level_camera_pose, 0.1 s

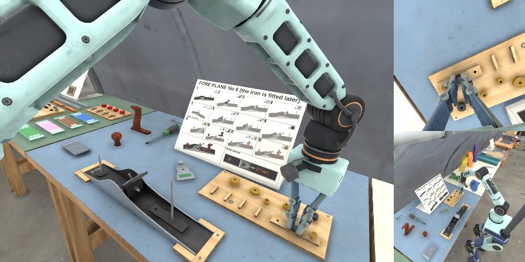R 250 387 366, 0 100 1, -69 -1 72, 9. Base. Camera 423, 2 41 91, 100 -4 0
R563597341500600501431499572009 B500500500

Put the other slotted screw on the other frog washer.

R563595341500600501431499572000
